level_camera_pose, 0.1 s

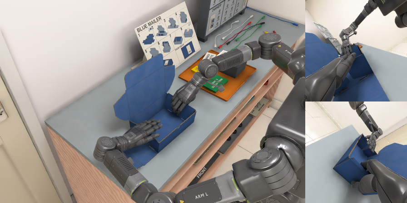R 141 919 904, -23 97 9, -67 -9 -73, 23, tips 16 42 125, 21 80 125, 4 79 125, -13 77 122, -28 73 110. L -20 934 708, 40 87 28, -60 48 -64, 30, tips 51 -104 77, 27 -143 97, 4 -154 102, -18 -145 97, -40 -119 90. Base. Camera 952, 0 69 72, 100 0 0
R535730476477597509433491427023t500500500i500500500m500500500r500500500l500500500 L495734427540587528440548436030t500500500i500500500m500500500r500500500l500500500 B500500500

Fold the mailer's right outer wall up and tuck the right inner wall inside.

R535730476464592513433484427000t504531482i499479496m500489498r501494498l500502500 L495735427540588526441547435030t502499498l498499498
